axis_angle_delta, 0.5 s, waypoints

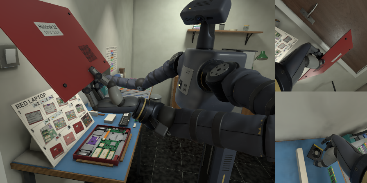R 610 -633 39, -1 0 -100, 55 -84 -1, 48, tips 15 4 124, 15 90 125, 6 44 74, -10 40 66, -21 39 59. L 482 321 443, 49 -14 86, -86 3 50, 0, tips 16 -41 124, 22 -53 125, 5 -51 125, -11 -48 117, -28 -53 108. Base. Camera 416 723 522, -11 -95 -29, -99 10 4

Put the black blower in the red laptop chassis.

right position: 0.0 0.1 -2.7; rotation: -0.77 -0.57 -0.28 0.9; gripper: 4.8; index: 0.0 0.0 0.0; middle: 0.0 0.0 0.0; ring: 0.0 0.0 0.0; little: 0.0 0.0 0.0
left position: 0.0 0.0 0.1; rotation: -0.13 -0.99 0.00 0.2; thumb: 0.1 -3.8 -2.3; index: -0.3 2.1 -1.1; middle: -0.1 0.9 -0.4; ring: 0.0 0.2 -0.1
